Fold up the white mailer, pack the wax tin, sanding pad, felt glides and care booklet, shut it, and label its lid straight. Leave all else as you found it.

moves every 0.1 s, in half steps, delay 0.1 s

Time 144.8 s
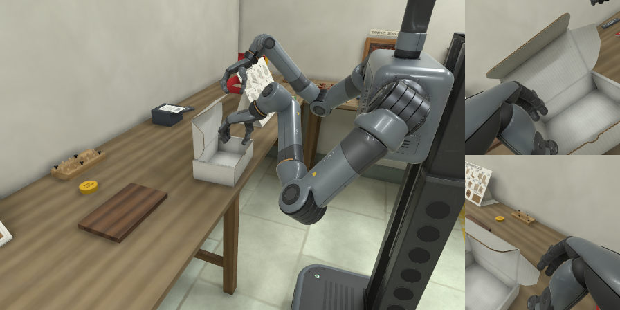C528 R501590562498591458401504513043t517517623i526576625m506577625r485578621e595601563 L505614496488599508594514469044t517483624i526423625m506424624r485423621e543611403

R396506524484494499500 L470556570493500491500
R394514520488496499500 L467570556495502488500
R399530514492498499500 L469584538497502486500
R417534507 L474588522499500488500
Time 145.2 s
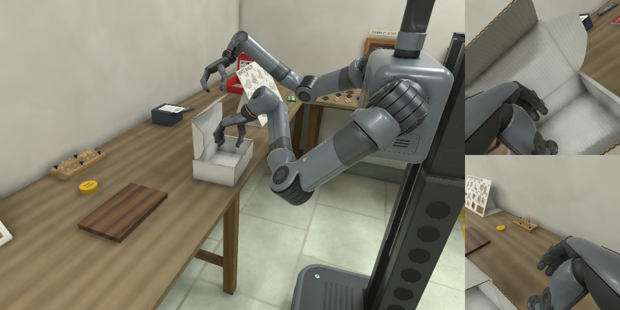C528 R483591567502585447400507507043t517517623i526576625m506577625r485578621e578587561 L500624510491600501595509469044t517483624i526423625m506424624r485423621e540608417

R456522500 L481582511499500490500
R488508499 L490568505501500492500
L496554502500500496500e504504498
R502500500500500500500 L500538500500500498500
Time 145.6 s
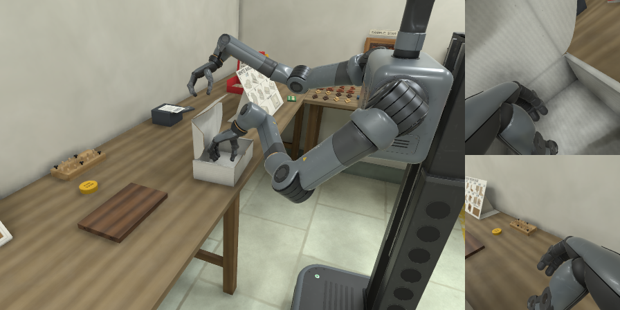C528 R469596569503583445400507506043t517517623i526576625m506577625r485578621e569578558 L495644514501600499595499468044t517483624i526423625m506424624r485423621e542609420

hold
L500508498
hold
Li500499501
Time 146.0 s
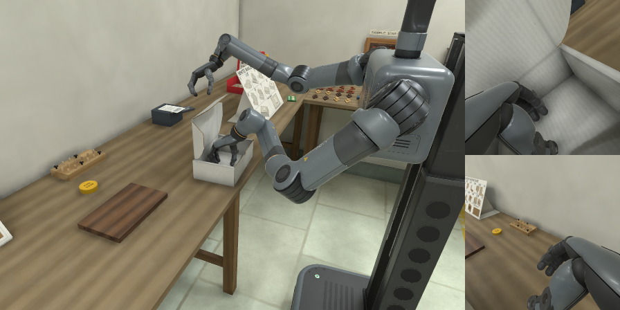C528 R469595568503583445400507506043t517517623i526576625m506577625r485578621e569578558 L495648515501600500595499468043t517483624i526424624m506424624r485423621e542609420

hold
Li500498501
R500498500 Li500498500
R502498498
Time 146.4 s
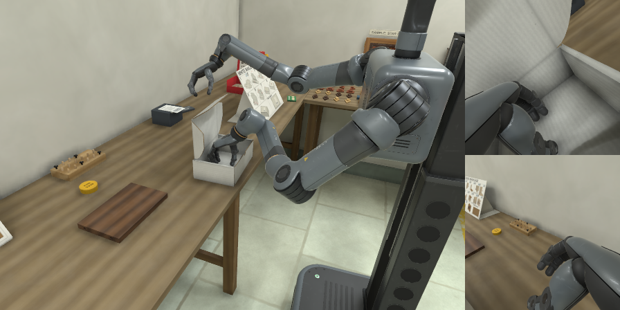C528 R469596569503583445400507506043t517517623i526576625m506577625r485578621e569578558 L495648515501600500595500468043t517483624i526424625m506424624r485423621e542610420

hold
Li500498500
Li500498500
hold
R510498495502500506500
R536492483503500516500 L500510498i500498501
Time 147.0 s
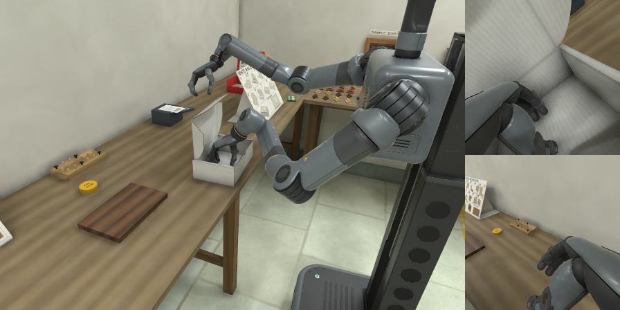C528 R469595568503584445400507506043t517517623i526576625m506577625r485578621e570578558 L495648515501600500595499468043t517483624i526423624m506424624r485423621e542610420

R546506476499500518500 L500514498
R530542476487500511500 L500520498t499501500
R508576479478500504500 L500524498
R497592484472498502500
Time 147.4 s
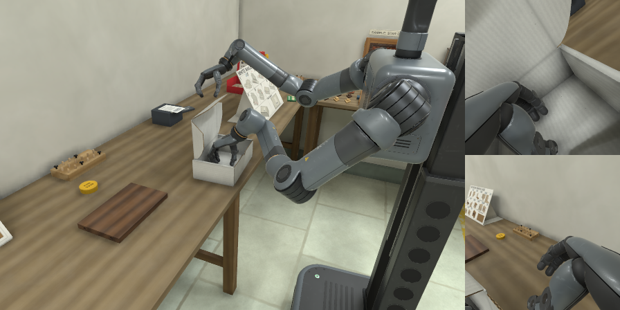C528 R477598564494582443400496506043t517517623i526576625m506577625r485578621e580593558 L495648515500600500595500468043t517483623i526423625m506424624r485423621e542610420

R503584484474498504500 Lt500502500
R517562483481500507500 Li500497500
R532538481491498513500
R548518480496498524500 L502524496i500496500
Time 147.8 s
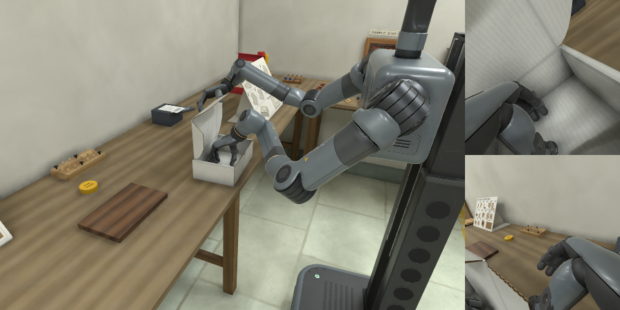C528 R479614559491570429400494506043t517517623i526576625m506577625r485578621e585602554 L494648515500600501595500469044t517484623i526424625m506424624r485423621e542610420

R554510476496498528500
R548512472492496521500t500499500 Li500496501m500499501
R535516465487496511500 Lt500501501
R520516457484496501500t501496501
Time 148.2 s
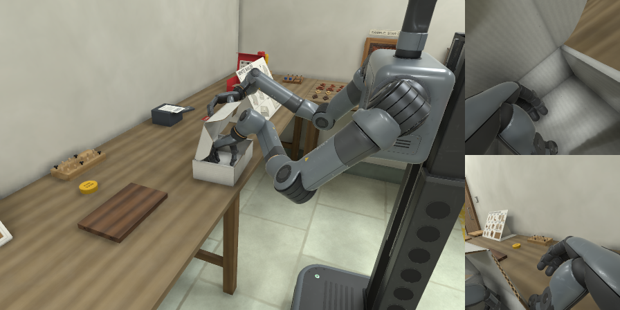C528 R490616554480565427403477505041t516519623i526576625m506577625r485578621e598614548 L494648515500600500595500468044t517483623i526424624m506423624r485423621e542610420

R504512454483496493500t502495501
R489508457481496486500t502494501
R477506460481496484500 Li500496500
R471502466487498485500
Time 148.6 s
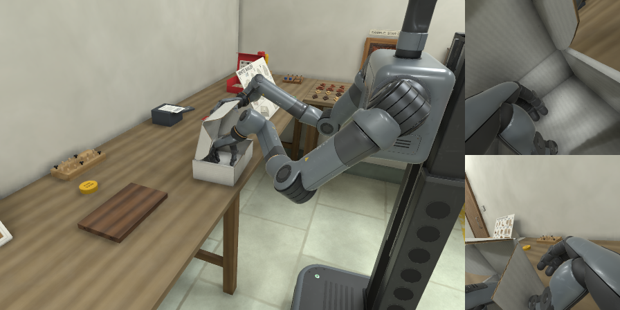C528 R492618544484556419402481506044t516517624i526576625m506577625r485578621e600618544 L495648515500600500595500468043t517483624i526423625m506423625r485423621e542610420

R474502476495500488500
R485502489t502500500
Lt500502500
Rt502501500
